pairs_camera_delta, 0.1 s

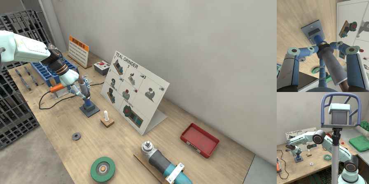R -297 10 801, 41 71 58, 91 -25 -34, 41, tips 0 -22 142, 29 12 145, -28 14 145. Base. Camera 664, 1 -75 -66

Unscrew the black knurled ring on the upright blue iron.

position x=-2 y=+3 z=-5 rotation rx=-0.1 ry=-17.9 rz=-15.2 grip=-15 thumb thumb_x=+0 thumb_y=+16 thumb_z=-8 index index_x=-38 index_y=-17 index_z=-24 middle middle_x=+37 middle_y=-19 middle_z=-23 | base forward=+0 left=+0 turn_left=+0.0
